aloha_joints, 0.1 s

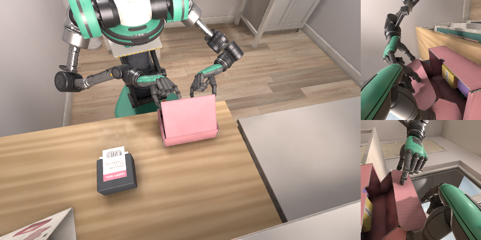R joints 42 35 -36 129 16 -34 -12, 571 -7 915, 87 20 -46, 14 79 60, 46, tips 17 4 124, 15 88 125, 6 43 74, -10 40 66, -21 39 60. L joints 48 43 -16 109 95 -67 -104, 586 129 897, 75 -40 -53, 44 90 -5, 47, tips 17 -4 125, 15 -88 125, 7 -44 75, -10 -40 66, -21 -39 60. Torso joints 123. Base. Camera 963 -161 1447, -47 25 -84, 39 92 5
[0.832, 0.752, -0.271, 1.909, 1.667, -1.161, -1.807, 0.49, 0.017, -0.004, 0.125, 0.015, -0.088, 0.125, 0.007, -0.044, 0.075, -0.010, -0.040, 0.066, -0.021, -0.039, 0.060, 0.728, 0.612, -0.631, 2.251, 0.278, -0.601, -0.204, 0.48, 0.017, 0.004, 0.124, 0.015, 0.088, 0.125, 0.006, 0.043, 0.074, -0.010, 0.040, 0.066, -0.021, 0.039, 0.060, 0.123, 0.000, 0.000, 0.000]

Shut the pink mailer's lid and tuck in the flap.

[0.834, 0.750, -0.276, 1.906, 1.661, -1.159, -1.806, 0.33, 0.019, -0.009, 0.124, 0.015, -0.085, 0.125, 0.007, -0.044, 0.074, -0.010, -0.040, 0.067, -0.021, -0.039, 0.060, 0.795, 0.514, -0.639, 2.241, 0.255, -0.858, -0.161, 0.44, 0.017, 0.009, 0.125, 0.015, 0.088, 0.125, 0.006, 0.043, 0.075, -0.010, 0.040, 0.066, -0.021, 0.039, 0.060, 0.123, 0.000, 0.000, 0.000]
